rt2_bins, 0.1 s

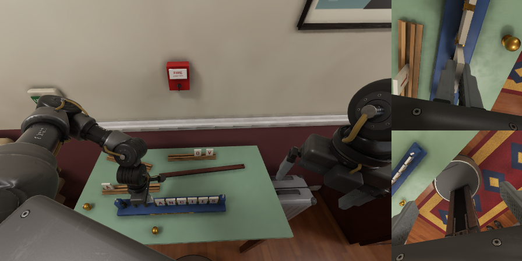R 363 -151 469, 0 0 -100, -18 -98 0, 110. L 313 313 118, 0 0 -100, -93 -38 0, 7. Head 20 45. Camera 146 28 788, 66 24 -71, 34 -94 0

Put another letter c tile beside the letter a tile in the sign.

0 128 128 128 128 128 128 0 128 128 121 128 128 128 255 128 128
